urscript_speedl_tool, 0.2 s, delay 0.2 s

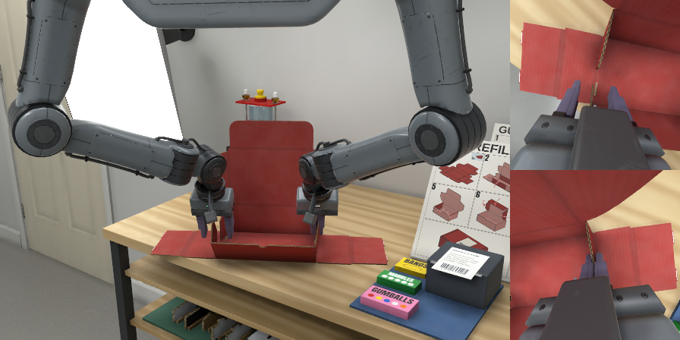R 141 540 1225, 5 90 43, 99 0 -12, 6. L -103 533 1203, 5 93 37, 99 0 -13, 53. Base. Camera 588, -1 30 95, 100 2 0

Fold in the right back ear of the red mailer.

speedl(in_tool([0.000, 0.000, 0.000, 0.00, 0.00, 0.00]), a=5) # right
rq_move(255) # right
speedl(in_tool([0.029, 0.001, 0.048, 0.00, 0.00, 0.00]), a=5) # left
rq_move(146) # left
set_base([0.000, 0.000, 0.00])
